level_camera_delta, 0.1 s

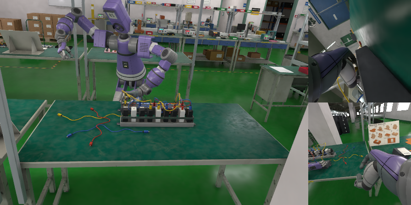R -576 425 1648, 63 77 -10, -19 3 -98, 9, tips 17 30 107, 18 64 108, 6 44 74, -10 40 66. L -149 636 1382, -15 18 -97, 99 1 -15, 0, tips 15 -36 105, 18 -57 108, 7 -45 63, -10 -43 56. Base. Camera 692, 3 40 91, 100 -7 0

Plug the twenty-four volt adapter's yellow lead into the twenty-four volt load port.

R501500499500500500499t501500500i500500500m500500499r500500500 L505509502501500499501t506484491i504518488m500500500r500500500 B500500500
